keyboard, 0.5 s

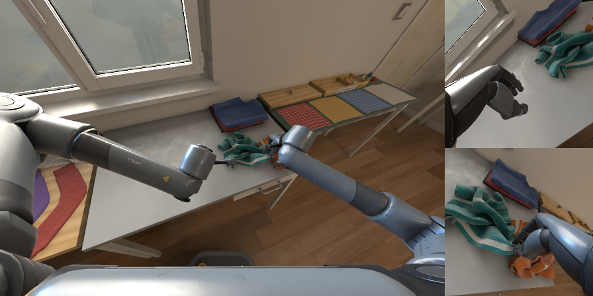R 220 524 413, 0 100 -1, 1 1 100, 0, tips 15 40 124, 24 54 126, 6 46 123, -13 48 121. L -67 492 315, 0 100 0, 26 0 -97, 30, tips 17 -24 123, 26 -70 125, 6 -70 124, -15 -70 121. Base. Head 0 50. Camera 1371, 0 77 64, 100 0 0

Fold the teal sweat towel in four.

R> d29 r7 s37
